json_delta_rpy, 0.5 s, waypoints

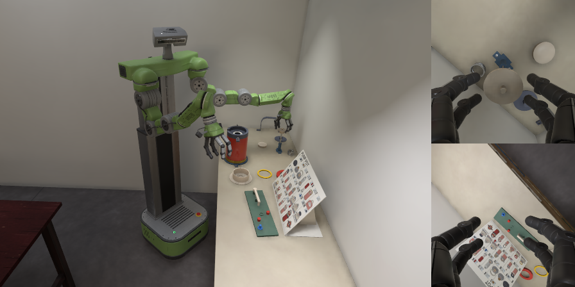R 640 -223 427, 40 -2 -91, -91 7 -41, 64, tips 19 -40 146, 18 40 146, -18 40 146, -18 -40 146. L 487 661 190, 0 0 -100, -100 7 0, 67, tips 19 42 147, 18 -41 147, -18 -41 146, -18 41 147. Base. Camera 1324 -1035 1086, -57 65 -49, 74 67 2

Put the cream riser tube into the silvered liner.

{"right": {"position": {"x": -0.2, "y": -0.2, "z": 0.0}, "rotation": {"roll": 0.1, "pitch": 0.0, "yaw": 0.0}, "thumb": {"thumb_x": 0.0, "thumb_y": -0.2, "thumb_z": 0.0}, "index": {"index_x": 0.0, "index_y": -0.2, "index_z": 0.0}, "middle": {"middle_x": 0.0, "middle_y": 0.2, "middle_z": 0.0}, "ring": {"ring_x": 0.0, "ring_y": -1.2, "ring_z": 0.0}}, "left": {"position": {"x": 0.4, "y": -0.6, "z": -3.0}, "rotation": {"roll": 0.1, "pitch": -0.1, "yaw": 0.0}, "grip": 0.46, "thumb": {"thumb_x": 0.0, "thumb_y": -5.0, "thumb_z": 0.0}, "index": {"index_x": 0.0, "index_y": 5.0, "index_z": 0.0}, "middle": {"middle_x": 0.0, "middle_y": 5.0, "middle_z": 0.0}, "ring": {"ring_x": 0.0, "ring_y": -5.0, "ring_z": 0.0}}, "base": {"forward": 0.0, "left": -0.1, "turn_left": 0.0}}
